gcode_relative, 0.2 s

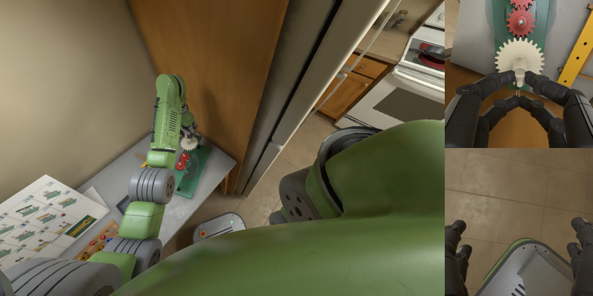R -171 -260 566, -40 -25 -88, -64 76 8, 126, tips 18 -74 147, 18 74 147, -18 74 147, -18 -74 147. L 536 -12 1090, 1 -1 -100, 61 79 -1, 6, tips 18 12 146, 18 -11 146, -18 -5 146, -18 6 146. Base. Head -20 60. Camera 95 -24 1660, 47 -17 -87, -34 -94 0

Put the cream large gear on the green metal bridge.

T2 G91 G1 X0.1 Y0.5 Z-3.1 A0.0 B0.0 C0.0 S0.0
